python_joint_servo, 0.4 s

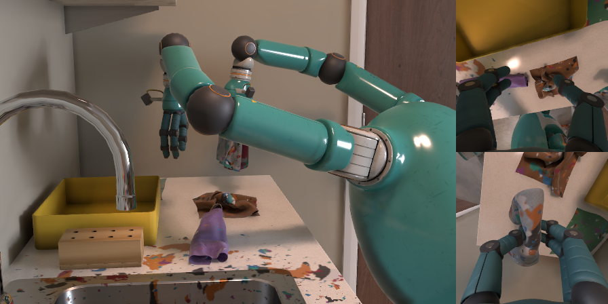R joints 141 34 -81 69 116 -90 1, 520 72 174, 6 15 -99, 39 91 16, 6, tips 0 -11 144, 12 12 146, -12 12 146. L joints 122 90 -68 96 -70 110 -26, 472 351 173, 1 0 -100, 44 -90 0, 70, tips 0 44 146, 12 -43 147, -12 -43 147. Torso joints 393. Base. Camera -451 1310 412, 61 -77 -18, -78 -62 -1
right.servo_j([2.454, 0.599, -1.410, 1.209, 2.023, -1.573, 0.016])
right.gripper.move(0.006)
right.move_thumb(0.000, -0.011, 0.144)
right.move_index(0.012, 0.012, 0.146)
right.move_middle(-0.012, 0.012, 0.146)
left.servo_j([2.136, 1.578, -1.179, 1.677, -1.222, 1.926, -0.449])
left.gripper.move(0.070)
left.move_thumb(0.000, 0.044, 0.146)
left.move_index(0.012, -0.043, 0.147)
left.move_middle(-0.012, -0.043, 0.147)
torso.move(0.393)
base.move(0.000, 0.000, 0.000)

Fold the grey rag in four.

right.servo_j([2.454, 0.599, -1.410, 1.208, 2.023, -1.573, 0.014])
right.gripper.move(0.000)
right.move_thumb(0.000, 0.001, 0.138)
right.move_index(0.012, 0.000, 0.141)
right.move_middle(-0.012, 0.000, 0.142)
